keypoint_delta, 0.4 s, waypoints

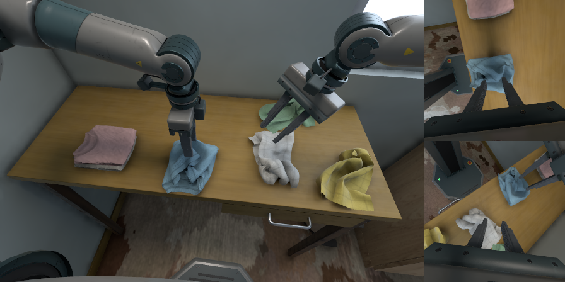R 158 417 349, -34 94 4, -58 -24 78, 40. L -61 471 341, 0 100 0, 11 0 99, 45. Base. Head 7 53. Camera 1415, 0 80 60, 100 0 0

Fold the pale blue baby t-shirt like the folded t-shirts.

R500500500 L510568506500501504499501495 B500500500 E500500
